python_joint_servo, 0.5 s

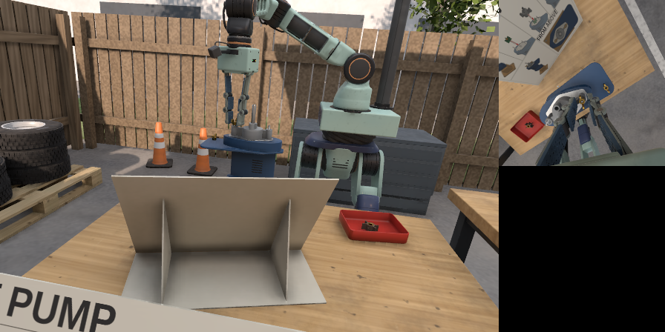R joints 89 60 81 92 -60 81 -162, 418 -358 316, 0 0 -100, -34 -94 0, 25. Torso joints 388. Base. Camera 1276 -177 479, -93 -14 -33, -17 98 7
arm.servo_j([1.552, 1.055, 1.405, 1.602, -1.056, 1.407, -2.833])
arm.gripper.move(0.025)
torso.move(0.388)
base.move(0.000, 0.000, 0.000)

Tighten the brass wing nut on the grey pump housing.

arm.servo_j([1.552, 1.054, 1.404, 1.602, -1.055, 1.406, -2.828])
arm.gripper.move(0.000)
